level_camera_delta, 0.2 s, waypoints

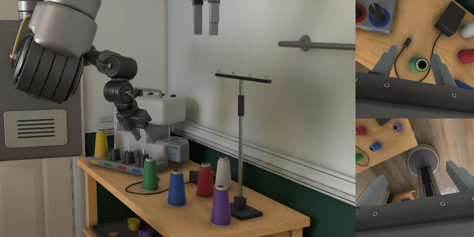R 67 5 1311, 0 100 0, 27 0 -96, 110. L -111 370 1767, 37 81 44, 76 0 -65, 63. Base. Camera 544, 0 17 99, 100 0 0

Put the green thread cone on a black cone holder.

R500500500500500500500 L515524476501499499500 B500500500
